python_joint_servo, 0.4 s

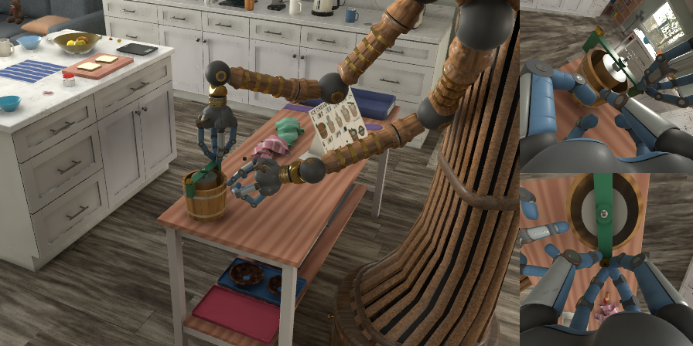R joints 16 30 -32 82 22 -105 94, 729 -150 829, 2 11 -99, 27 -96 -10, 17, tips 0 -25 182, 16 6 178, 3 12 175, -9 7 174. L joints 77 -42 -57 92 52 -28 82, 681 -45 786, 92 -25 -31, 30 -8 95, 10, tips 0 -5 176, 34 0 132, 0 -34 132, -34 0 132. Torso joints 415. Base. Camera 613 1503 1714, -2 -87 -50, -100 1 2
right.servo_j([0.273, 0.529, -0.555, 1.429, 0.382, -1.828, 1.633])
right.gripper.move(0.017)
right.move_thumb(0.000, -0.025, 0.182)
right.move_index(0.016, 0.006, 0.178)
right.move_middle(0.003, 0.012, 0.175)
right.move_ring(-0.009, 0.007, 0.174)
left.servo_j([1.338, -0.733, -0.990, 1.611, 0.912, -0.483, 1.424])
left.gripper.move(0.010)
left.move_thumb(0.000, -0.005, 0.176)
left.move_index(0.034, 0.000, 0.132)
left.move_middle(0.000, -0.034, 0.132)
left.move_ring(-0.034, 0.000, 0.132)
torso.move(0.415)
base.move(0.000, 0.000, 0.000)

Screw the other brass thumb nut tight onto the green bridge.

right.servo_j([0.299, 0.533, -0.601, 1.436, 0.391, -1.814, 1.422])
right.gripper.move(0.000)
right.move_thumb(0.000, -0.005, 0.172)
right.move_index(0.002, 0.000, 0.170)
right.move_middle(0.000, 0.002, 0.169)
right.move_ring(0.000, 0.000, 0.169)
left.servo_j([1.337, -0.734, -0.989, 1.613, 0.910, -0.484, 1.425])
left.gripper.move(0.015)
left.move_thumb(0.000, 0.000, 0.179)
left.move_index(0.034, 0.000, 0.133)
left.move_middle(0.000, -0.035, 0.132)
base.move(0.000, 0.000, 0.001)
